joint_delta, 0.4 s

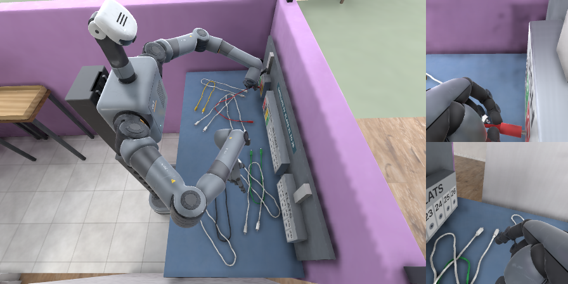R joints 65 67 -78 117 -129 103 -6, 470 -241 143, 42 0 -91, -17 -98 -8, 71, tips 17 -13 122, 29 105 124, 6 44 75, -13 40 66. L joints 59 62 -76 67 -124 78 -24, 619 424 66, 44 4 -90, 47 -86 19, 0, tips 14 -38 107, 24 -53 109, 6 -45 63, -14 -43 56. Torso joints 757. Base. Camera 368 -570 984, -3 53 -85, 100 -1 -4

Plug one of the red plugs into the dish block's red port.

R499500500496500497497501t500500500i500500500m500500500r500500500 L505484501479499499492500t505487494i499515490m500500500r500500500 B500500500
